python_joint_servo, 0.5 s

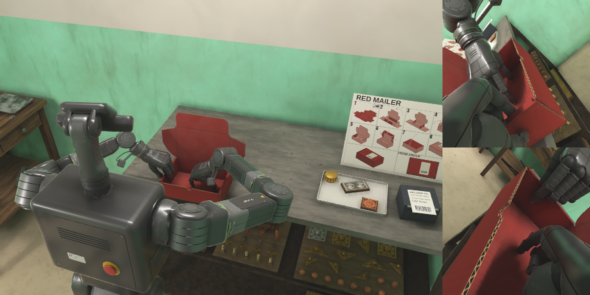R joints 67 32 -79 84 88 -50 -47, 508 -52 856, 19 0 -98, 4 100 1, 53, tips 11 0 124, 15 92 125, 6 44 73, -10 41 64, -22 40 58. L joints 49 38 -52 92 92 -60 -56, 478 89 890, 15 -20 -97, -3 98 -21, 1, tips 15 -34 124, 16 -56 124, 6 -44 71, -10 -40 65, -21 -39 58. Torso joints 317. Base. Camera -594 -537 1944, 75 28 -60, 33 -95 -3
right.servo_j([1.169, 0.561, -1.387, 1.474, 1.542, -0.875, -0.828])
right.gripper.move(0.053)
right.move_thumb(0.011, 0.000, 0.124)
right.move_index(0.015, 0.092, 0.125)
right.move_middle(0.006, 0.044, 0.073)
right.move_ring(-0.010, 0.041, 0.064)
right.move_little(-0.022, 0.040, 0.058)
left.servo_j([0.859, 0.670, -0.916, 1.610, 1.601, -1.052, -0.985])
left.gripper.move(0.001)
left.move_thumb(0.015, -0.034, 0.124)
left.move_index(0.016, -0.056, 0.124)
left.move_middle(0.006, -0.044, 0.071)
left.move_ring(-0.010, -0.040, 0.065)
left.move_little(-0.021, -0.039, 0.058)
torso.move(0.317)
base.move(0.000, 0.000, 0.000)

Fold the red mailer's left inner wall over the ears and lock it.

right.servo_j([1.155, 0.557, -1.394, 1.458, 1.543, -0.871, -0.839])
right.gripper.move(0.052)
right.move_thumb(0.015, 0.001, 0.125)
right.move_index(0.015, 0.094, 0.125)
right.move_middle(0.006, 0.044, 0.072)
left.servo_j([0.843, 0.671, -0.909, 1.601, 1.613, -1.042, -1.009])
left.gripper.move(0.000)
left.move_thumb(0.015, -0.037, 0.123)
left.move_index(0.016, -0.054, 0.123)
left.move_middle(0.006, -0.044, 0.067)
left.move_ring(-0.010, -0.041, 0.060)
left.move_little(-0.021, -0.040, 0.054)
base.move(0.000, 0.000, -0.001)
